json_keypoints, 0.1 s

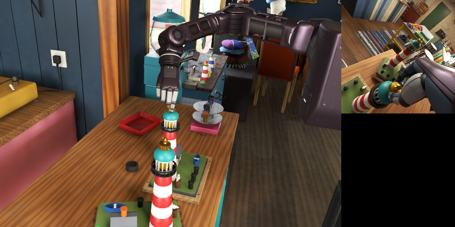R 464 -21 276, 0 0 -100, -26 96 0, 11, tips 12 23 105, 13 55 105, 5 37 61, -8 34 55, -18 33 49. Base. Camera 256 769 652, 23 -87 -44, -96 -28 5
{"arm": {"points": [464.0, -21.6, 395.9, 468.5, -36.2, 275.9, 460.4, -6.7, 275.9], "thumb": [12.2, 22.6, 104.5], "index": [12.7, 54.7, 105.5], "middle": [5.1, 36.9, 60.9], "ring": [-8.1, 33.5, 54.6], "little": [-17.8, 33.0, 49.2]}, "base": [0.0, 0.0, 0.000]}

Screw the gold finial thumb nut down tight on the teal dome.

{"arm": {"points": [464.6, -21.5, 395.4, 465.9, -32.6, 275.5, 465.7, -12.6, 275.3], "thumb": [14.2, 38.6, 99.5], "index": [15.5, 39.3, 99.7], "middle": [5.1, 36.9, 57.9], "ring": [-8.1, 33.5, 52.7], "little": [-16.8, 33.0, 47.2]}, "base": [0.1, 0.0, 0.000]}
